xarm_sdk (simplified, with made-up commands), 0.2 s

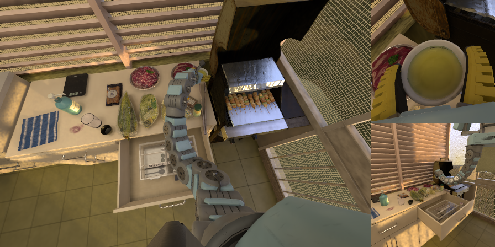R 565 -534 1007, 12 -81 -57, -99 -15 0, 83. Base. Camera 257 -42 1619, 24 -27 -93, -75 -67 0
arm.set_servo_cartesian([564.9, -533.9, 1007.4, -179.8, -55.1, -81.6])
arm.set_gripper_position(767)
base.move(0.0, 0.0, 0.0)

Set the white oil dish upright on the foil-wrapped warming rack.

arm.set_servo_cartesian([565.4, -533.7, 1007.6, -179.7, -55.1, -81.6])
arm.set_gripper_position(527)
base.move(-23.7, -29.6, 1.2)
